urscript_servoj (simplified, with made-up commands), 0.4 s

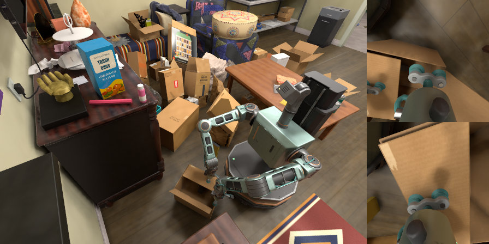R joints 85 11 50 96 50 8 47, 437 -98 199, -1 0 -100, 81 59 -1, 40. L joints 100 1 36 93 35 -7 -52, 493 84 249, 1 0 -100, 80 60 1, 40. Torso joints 183. Camera 919 449 1566, -29 -64 -71, -91 41 0
right: servoj([1.4880, 0.1988, 0.8799, 1.6773, 0.8718, 0.1365, 0.8209])
right: rq_move(0)
left: servoj([1.7456, 0.0140, 0.6199, 1.6255, 0.6154, -0.1213, -0.9138])
left: rq_move(0)
set_torso([0.183])

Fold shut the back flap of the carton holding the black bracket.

right: servoj([1.4810, 0.1975, 0.8763, 1.6684, 0.8681, 0.1345, 0.8154])
left: servoj([1.9045, 0.0617, 0.6581, 1.5928, 0.6732, -0.3120, -0.9819])
